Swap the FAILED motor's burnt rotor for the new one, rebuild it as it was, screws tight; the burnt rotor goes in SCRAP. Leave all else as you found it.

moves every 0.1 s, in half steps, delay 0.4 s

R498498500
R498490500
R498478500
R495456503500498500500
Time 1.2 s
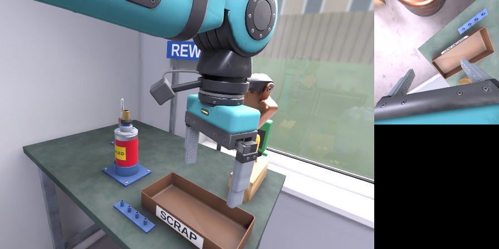C518 R510543312500600500452500588110

R490436508500496500500
R474428529500492500500
R451434559500488500500
R432452586500486500500
R420470604500484500500
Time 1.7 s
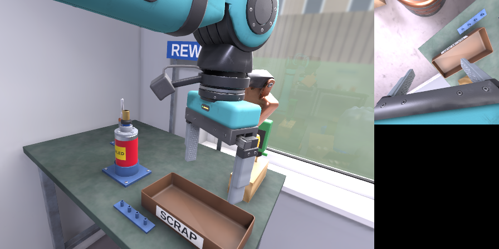C518 R510541313500600500452500588110

R414486611500482500500
R409494614502482500460
R409496614502482500460
R409496614502482500460
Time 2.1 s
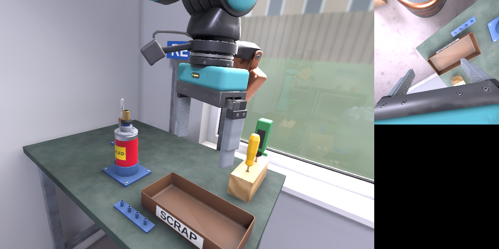C518 R505531320500600500447500585110

R409496614502482500478
R409496616502482500500
R409498614502482500500
R409496614500482502500
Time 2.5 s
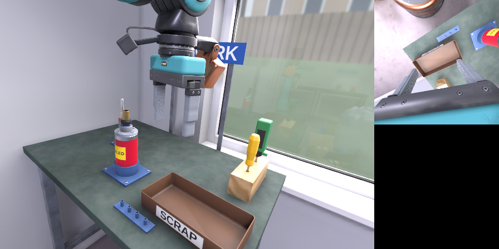C518 R491529337500600500439501580082

R409498614500482502500
R409498614500482502500
R409498614502482500500
R412498611502482500500
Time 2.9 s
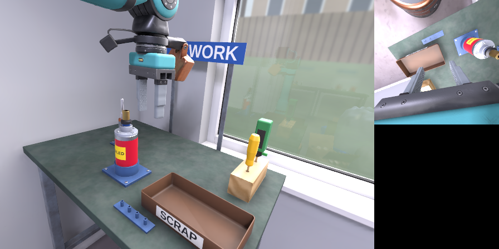C518 R478529355501600500432501573060

R423496597502484500500
R442498574502488500500
R462496547502492500500
hold
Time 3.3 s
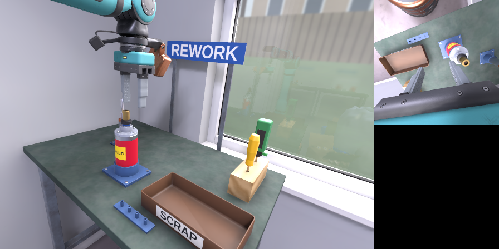C518 R464528373501600499425501566060

hold
hold
hold
hold
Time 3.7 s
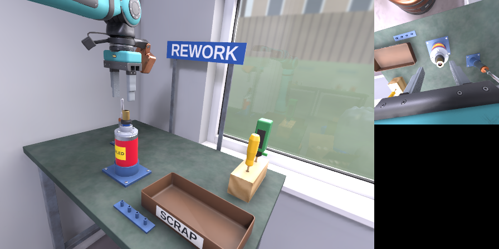C518 R453528387501600500420501560060

hold
R499496496
hold
hold
R499496496
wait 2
R502506498500500500478
R506520501
R511544506
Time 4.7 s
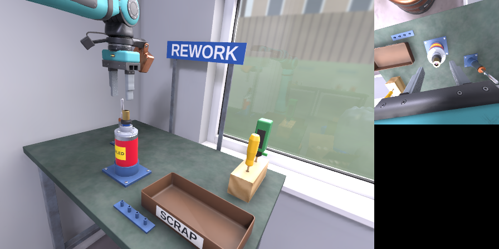C518 R452528388501600500420500560060

R513562509
R511568508
R507562504
R502548500
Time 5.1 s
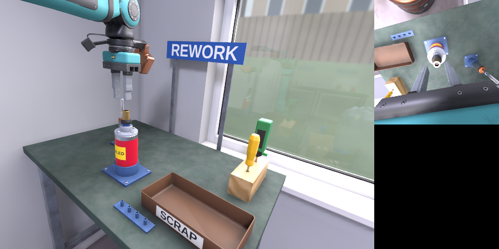C518 R453530388501600500420500560038

R500534498
hold
hold
hold
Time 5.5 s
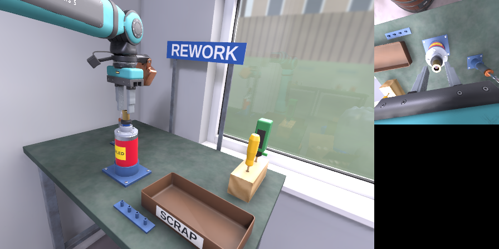C518 R454540389500600500420500560038

R499498496
hold
hold
R500498498500500500462
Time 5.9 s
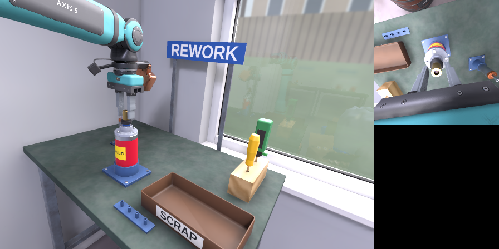C518 R455544390501600500420500560038

hold
hold
hold
R498496498
R498486498
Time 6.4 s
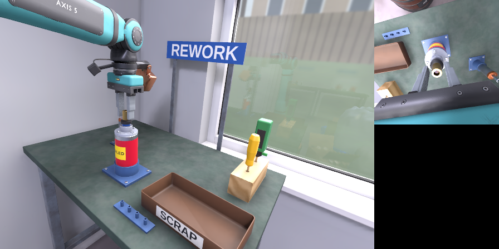C518 R455544389501600500420500560025

R498474498
R498452498
R498434500
R499438516
R499458536
R499506565
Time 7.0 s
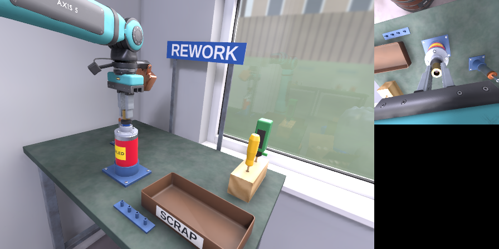C518 R455543390500600500420501560021

R499548587
R498578600
R498596600
R498610589
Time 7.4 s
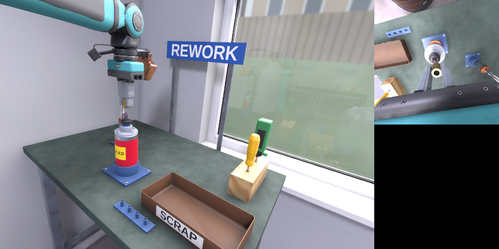C518 R454535393501600500420500560021

R499620577502500500500
R497630556
R498638538
R498642518
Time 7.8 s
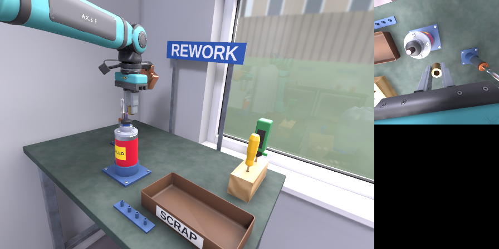C518 R454547408501600499420501560021

R499642506
R500628500
R500608498
R500578498
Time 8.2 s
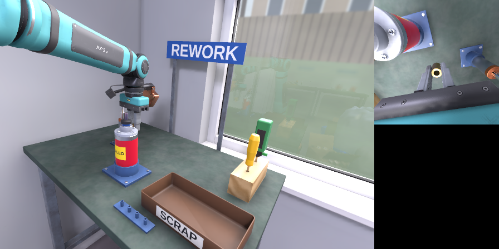C518 R454567417500600500420500560021

R498552498
R498526498
hold
hold
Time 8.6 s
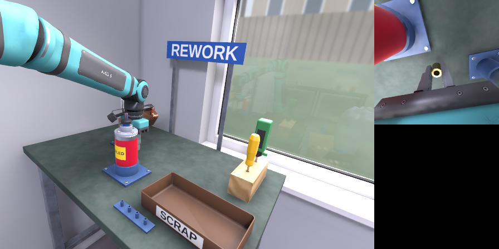C518 R454588418500600500420500560021

hold
R500498498500500500517
hold
hold
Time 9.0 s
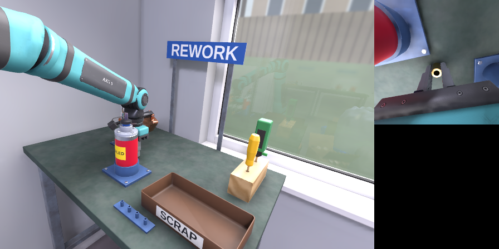C518 R454593418500600500420500560021

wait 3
R498492498
R498478498
R498458498
R498422498
R499390496
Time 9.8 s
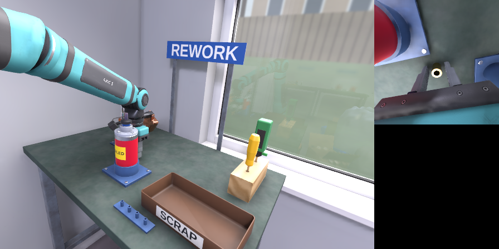C518 R454593418500600500420500560038

R499366494
R500352492
R498348487
R498346481500500500512
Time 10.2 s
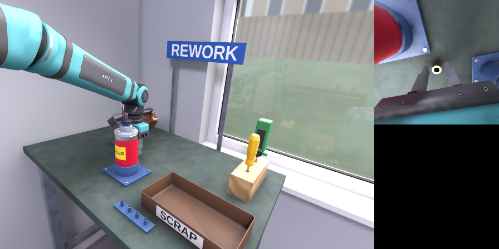C518 R454588418500600500420500560038

R499348473
R500352461
R500364441
R498382418
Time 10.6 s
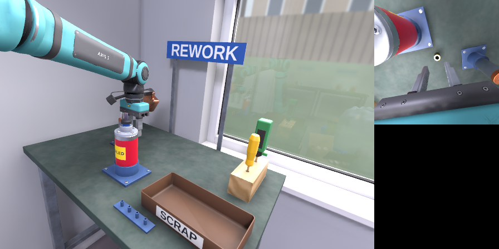C518 R454567417500600500420500560038

R500418392
R500454378
R500494388
R501526414
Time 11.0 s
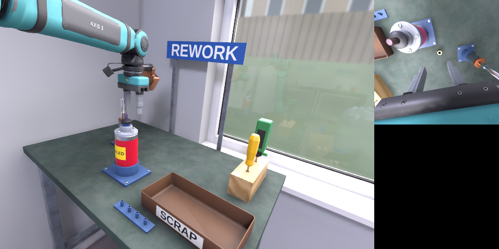C518 R454544412500600500420500560050

R500554449
R501570476
R500564488
R499548496
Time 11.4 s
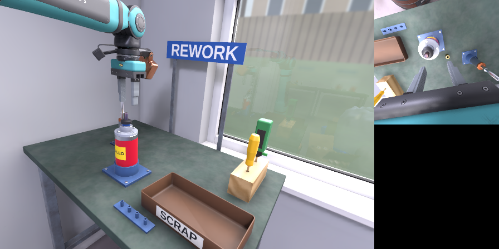C518 R454534396500600500420500560050

R499528496
hold
hold
hold
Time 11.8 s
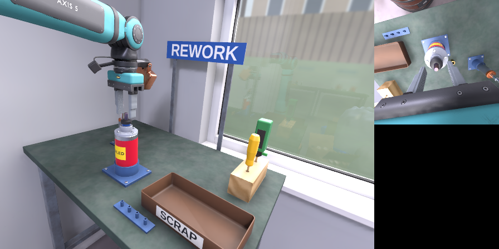C518 R455544390500600500420500560050

hold
R498496498500500500460
R498496498500500500460
R498496498500500500460
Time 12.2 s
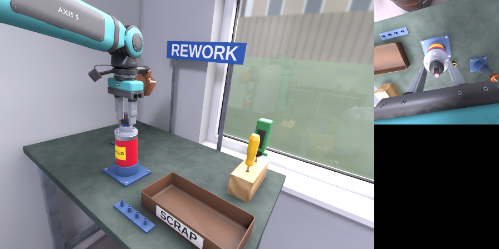C518 R455548389500600500420500560050

hold
R500492498
R500480498
R500462498
R498436498
R494414499502500500500
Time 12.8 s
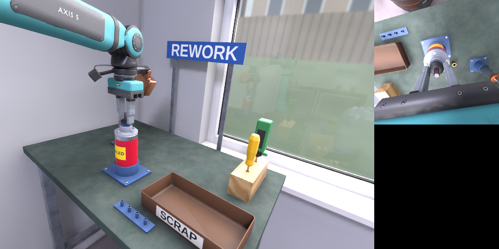C518 R454548389500600500420500560033

R487394502
R468412506
R444456513
R424524521
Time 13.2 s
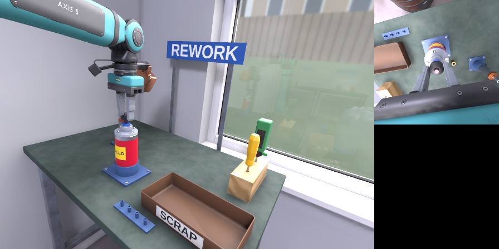C518 R454543390500600500420500560033

R411570527
R407598528
R405608528
R405612526
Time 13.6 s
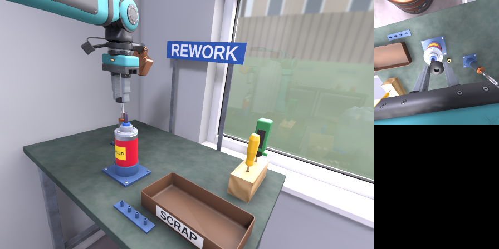C518 R449531391500600500420500560033

R407614526
R416620524
R427626520
R444634513
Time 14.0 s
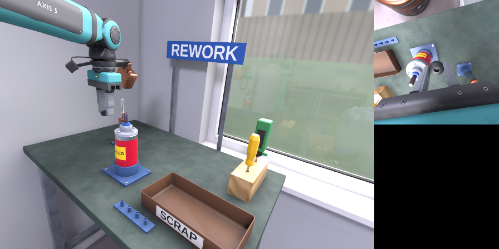C518 R435546396500600500420500560033

R466640507
R483636503
R494622499
R496596497
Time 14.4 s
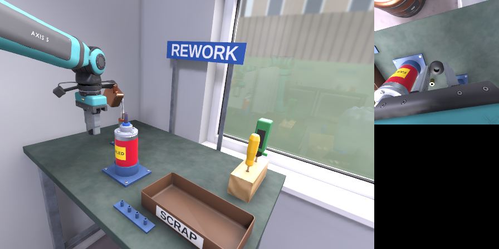C518 R422565400500600500420500560033

R499568496
R498540498
hold
hold
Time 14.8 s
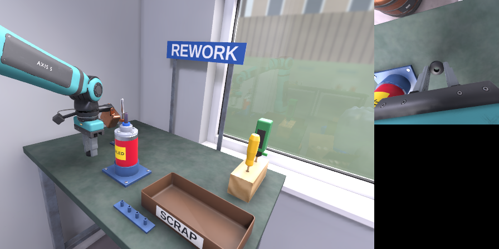C518 R419586401500600500420500560033

hold
R498498498500500500517
hold
hold
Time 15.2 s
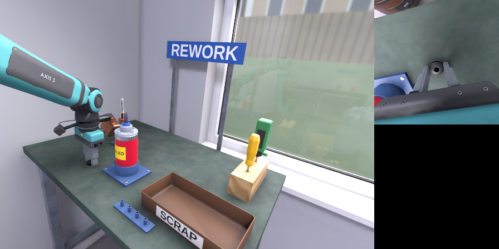C518 R419594400500600500420500560033

hold
R500494498
R500482498
R500462498
R500428498
R501398496
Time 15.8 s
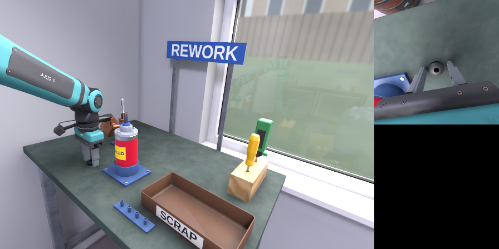C518 R419594400500600500420500560050

R505374495
R509360494
R518356493
R524354491500500500490
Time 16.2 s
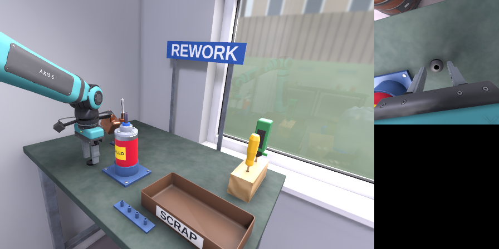C518 R419589401500600500420500560050

R538358485
R549364481
R568376475
R586390468
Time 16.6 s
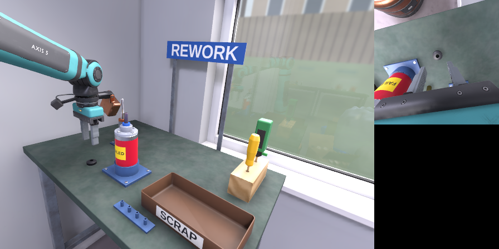C518 R420569400500600500420500560050

R603406464
R612420461
R612440461
R605464464
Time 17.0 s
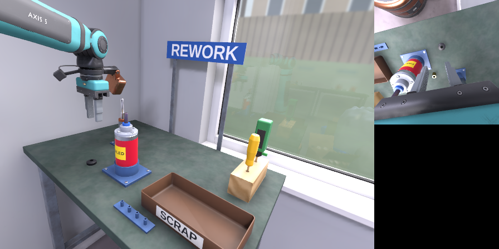C518 R427548398500600500420500560040

R579508473
R549548481
R522576490
R507580495
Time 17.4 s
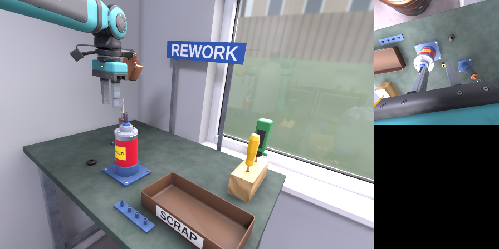C518 R444535393499600500420499560040

R503568496
R499548496
R499526496
hold
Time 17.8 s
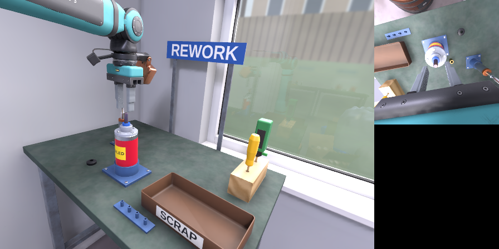C518 R454539390500600500420500560040

R498502498
hold
hold
hold
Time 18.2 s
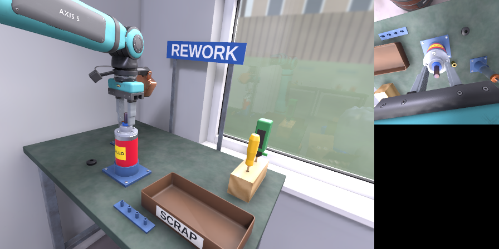C518 R455549390500600500420500560040

R500496498500500500460
hold
hold
hold
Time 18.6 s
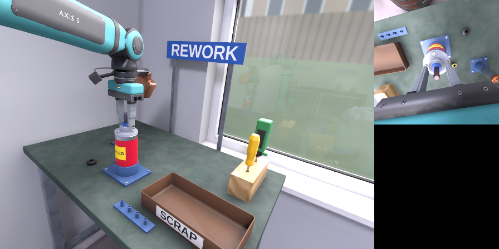C518 R454549390500600500420500560040

hold
R500488498
R498476498
R498454498
R498432498
R495414497
R484404497
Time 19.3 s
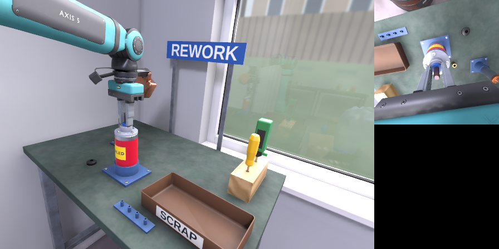C518 R455549390500600500420500560023

R458428496
R427462495
R401520496
R387552495
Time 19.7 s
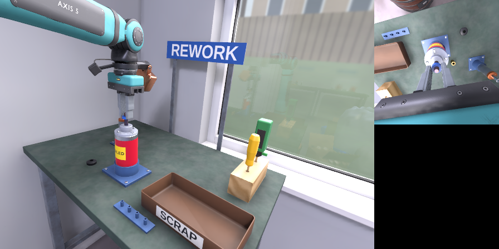C518 R454542390500600500420500560023

R379568494
R379572494
R380576496
R385582495
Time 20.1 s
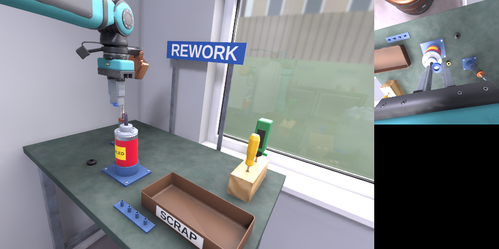C518 R446535389500600500420500560023

R397592495
R413606495
R438620496
R460630496
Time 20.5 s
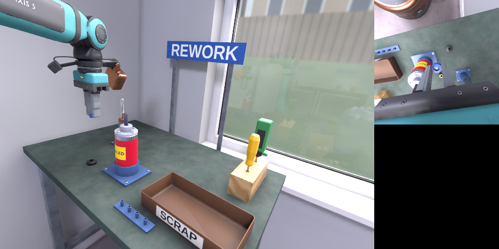C518 R427546389500600500420501560023

R480634498502500500500
R490634498
R496620497
R499602496
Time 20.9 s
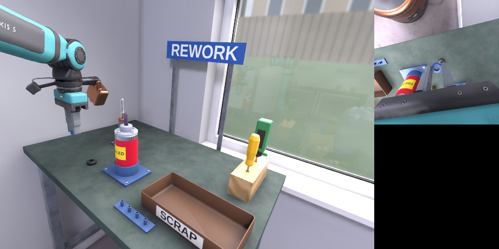C518 R413562389500600500420500560023

R500572498
R500546498
hold
hold
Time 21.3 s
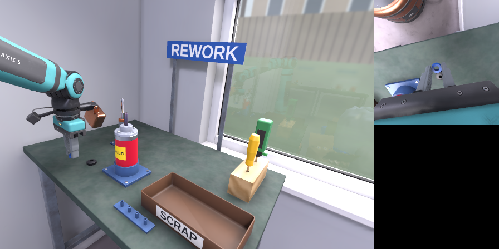C518 R410583389500600500420500560023

hold
R498500498
hold
hold
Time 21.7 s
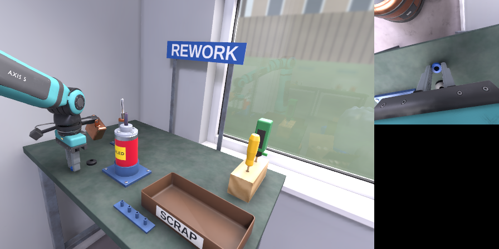C518 R410593388500600500420500560023

R498500498500500500517
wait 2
R500496498
R500486498
R500470498500498500500
